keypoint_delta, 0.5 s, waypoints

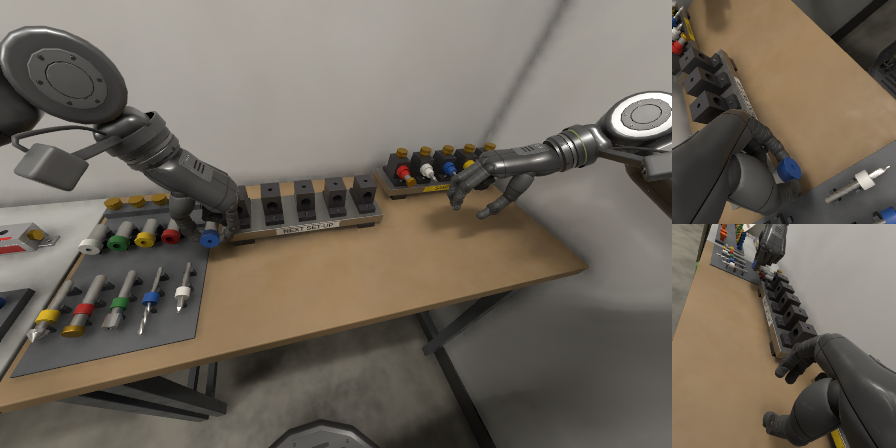R 273 266 316, -27 96 -7, -94 -25 22, 40, tips 15 19 125, 23 74 125, 6 75 125, -10 40 66, -21 39 60. L -184 286 236, -27 96 -5, -93 -28 -23, 10, tips 15 -30 124, 15 -65 125, 7 -45 63, -10 -42 56, -22 -41 51. Base. Head -15 31. Camera 362, 5 72 69, 100 -7 0

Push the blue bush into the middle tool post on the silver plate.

R500500500504502500496499502t500500500i500500500m500500500r501500500l500500500 L592497502546514536528501531t502479493i503520493m500500500r500498500l500500500 B500500500
